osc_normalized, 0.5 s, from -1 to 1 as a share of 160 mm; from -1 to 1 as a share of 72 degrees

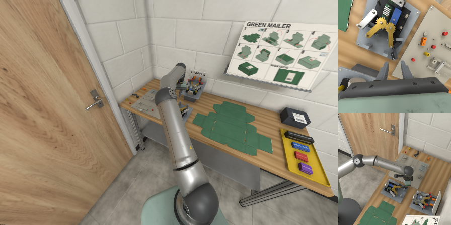R 687 -205 91, 3 5 -100, 31 95 6, 34. Base. Head -21 44. Camera 9 121 627, 67 -26 -69, -36 -93 0

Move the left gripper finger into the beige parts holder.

[0.053, 0.015, -0.216, -0.031, 0.018, 0.093, 0.39, 0.000, 0.000, 0.000, 0.000, 0.000]
